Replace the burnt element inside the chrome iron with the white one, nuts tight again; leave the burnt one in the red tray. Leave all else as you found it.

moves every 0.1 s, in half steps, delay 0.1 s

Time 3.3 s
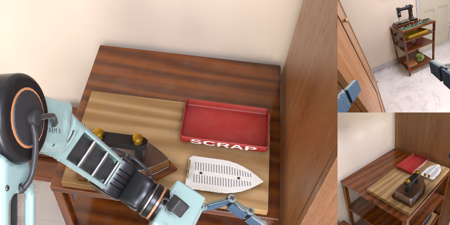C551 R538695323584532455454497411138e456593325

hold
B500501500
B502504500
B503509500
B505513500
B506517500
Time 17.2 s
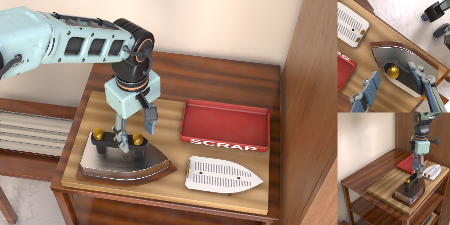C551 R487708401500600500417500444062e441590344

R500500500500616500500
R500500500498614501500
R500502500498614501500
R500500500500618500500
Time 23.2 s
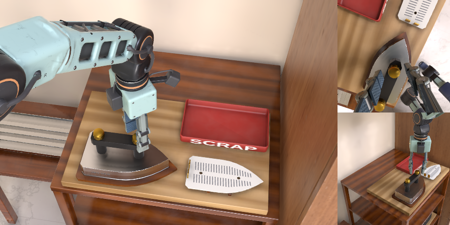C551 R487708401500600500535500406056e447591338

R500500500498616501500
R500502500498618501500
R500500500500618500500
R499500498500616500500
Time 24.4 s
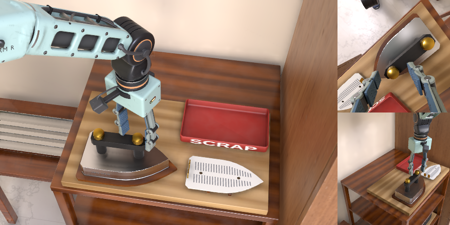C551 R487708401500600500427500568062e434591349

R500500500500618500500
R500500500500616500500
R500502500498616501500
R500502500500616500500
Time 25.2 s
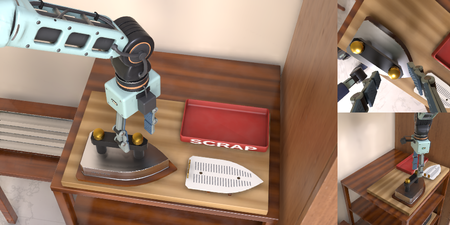C551 R487708401500600500581500558062e424593358

R500500500500614500500
R500502500498618501500
R500500500498616501460
R502500499499616498460
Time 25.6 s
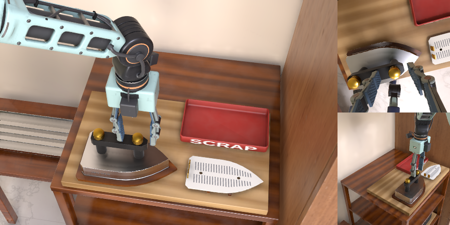C551 R487708401500600500592500462062e418597365

R500500500499608498460e468524532
R500500500500566500460
hold
R500500500
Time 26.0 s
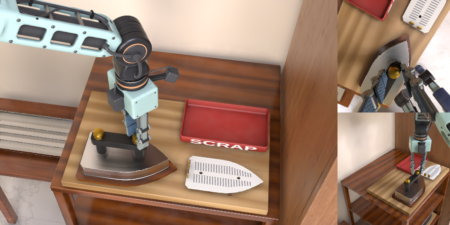C551 R487708401500600500553500415026e414600369

hold
hold
hold
R498500501500450500500
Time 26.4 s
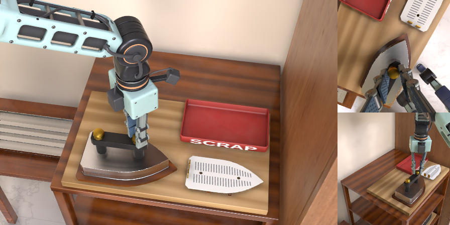C551 R487708401500600500552500414024e414600369

R498500501500402500500
R498500501500382500500
R498500501500380500500
R498500501500380500500
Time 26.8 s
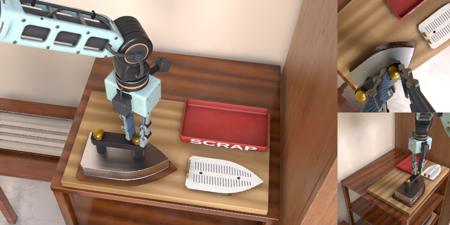C551 R487708401500600500590500457024e417597365

R498500501500380500500
R498500501500384500500
R498500501501382502500
R498500501501382502500
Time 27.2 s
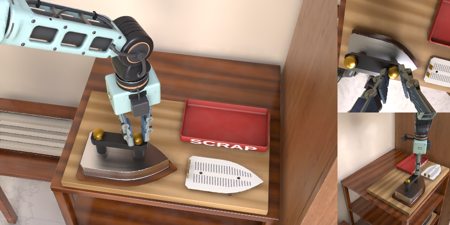C551 R487708401501600500590499543023e423594359

R498500501501382502500
R498500501500380500500
R498500501500382500500
R498500501501382502500
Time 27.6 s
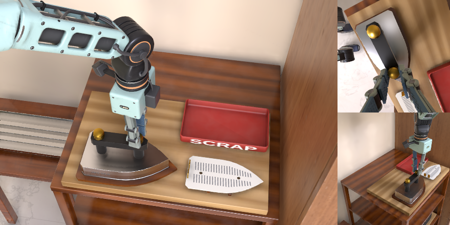C551 R487708401501600500523500597023e428592354

R498500501499380503500
R498500501500384500500
R498500501500384500500
R498500501500382500500
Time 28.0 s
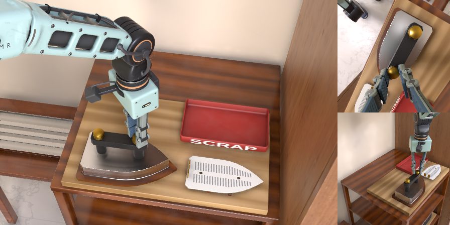C551 R487708401501600500438500579023e433591350

R498500501500382500500
R498500501500384500500
R498500501500386500500e515500489
R498500501500382500500
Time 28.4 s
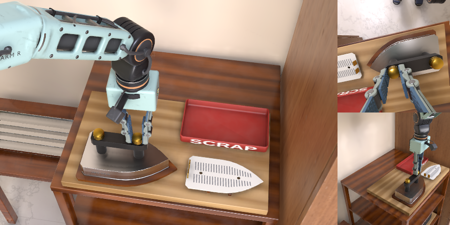C551 R487708401500600500400500502023e438590346

R498500501500384500500
R498500501500382500500
R498500501500382500500
R498500501500382500500
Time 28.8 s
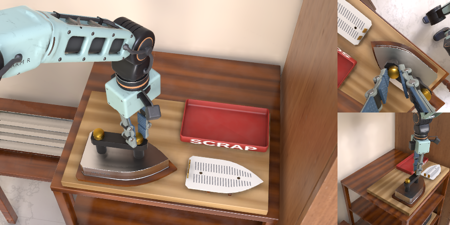C551 R487708401500600500436500423023e442591343

R498500501502384499500
R498498501503384501500
R498498501501384502500
R500500500500382500500
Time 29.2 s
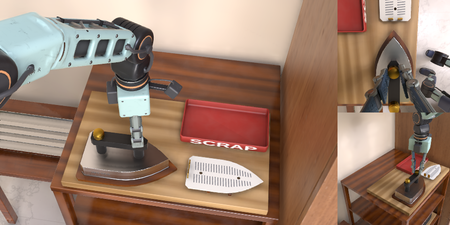C551 R487708401500600500519500402023e446591338

R498500501502390499500
R498496501503432501500e522506480
R498492501501476502500
R498494501
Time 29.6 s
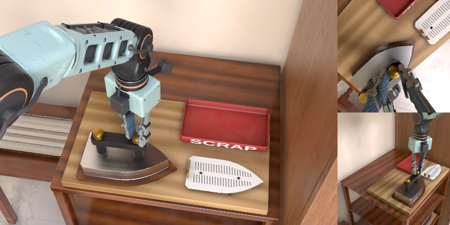C551 R487707401501600500580500441023e451592334

hold
R500498500
hold
R500496500
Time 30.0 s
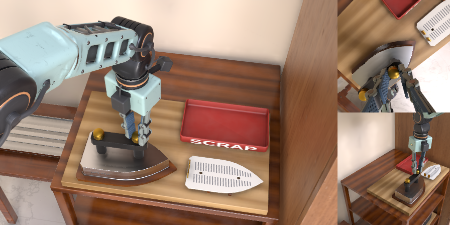C551 R487707401500600500582500442023e451592334

R499482503500506500500
R496468506500516500500
R487476521500538500500
R478494538500562500500
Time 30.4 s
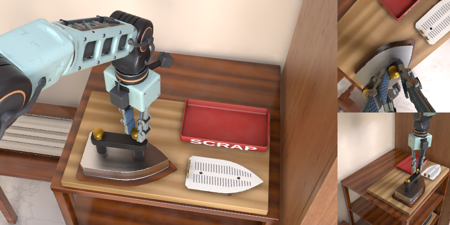C551 R486702402500600500575500434023e449591334

R470512555498586501500
R463522564500602500500
R460530568500608500500
R461532565500608500500
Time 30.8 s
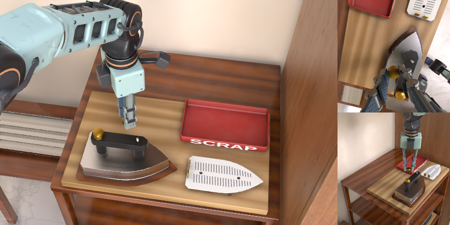C551 R480704412500600500528500404023e447593343

R464536566500610500500
R464538566500610500500
R462538563500610500500
R462538563499610498500
